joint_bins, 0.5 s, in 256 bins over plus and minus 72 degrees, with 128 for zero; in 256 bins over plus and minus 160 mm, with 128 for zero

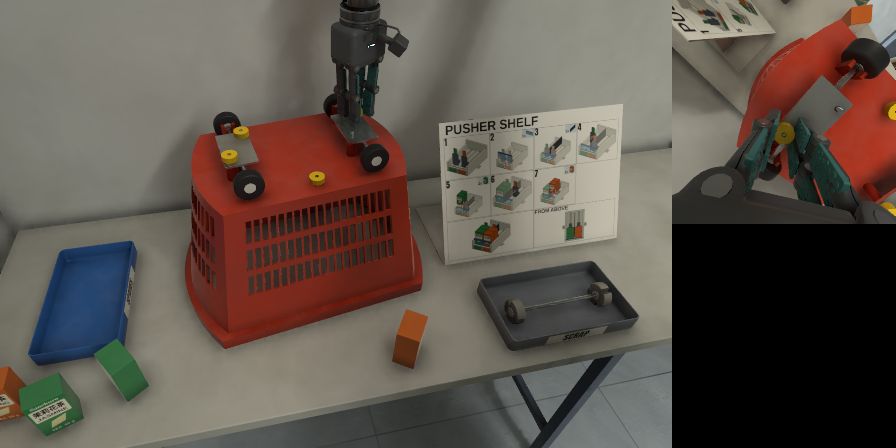R joints 148 33 14 95 -41 -62 34, 760 -392 336, 0 0 -100, 29 96 0, 22. Torso joints 612. Base. Camera 420 281 746, 36 -64 -68, -87 -50 1

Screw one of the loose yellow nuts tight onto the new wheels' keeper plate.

128 127 126 128 130 129 137 19 128 128 128 128
